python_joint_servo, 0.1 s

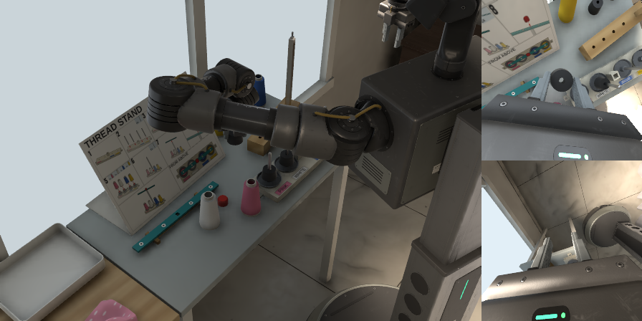R joints 119 37 -127 96 -70 21 -135, 549 -340 253, 0 0 -100, -99 -17 0, 38. L joints 105 55 -114 132 -60 -22 -39, 478 294 185, 40 -15 -90, -35 -93 0, 42. Torso joints 733. Camera -676 965 1309, 63 -38 -68, -51 -86 0
right.servo_j([2.085, 0.653, -2.209, 1.680, -1.221, 0.364, -2.352])
right.gripper.move(0.038)
left.servo_j([1.834, 0.963, -1.997, 2.303, -1.043, -0.378, -0.685])
left.gripper.move(0.042)
torso.move(0.733)

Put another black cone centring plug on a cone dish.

right.servo_j([2.087, 0.654, -2.209, 1.680, -1.221, 0.365, -2.354])
left.servo_j([1.831, 0.729, -2.000, 2.368, -1.120, -0.461, -0.325])
left.gripper.move(0.034)
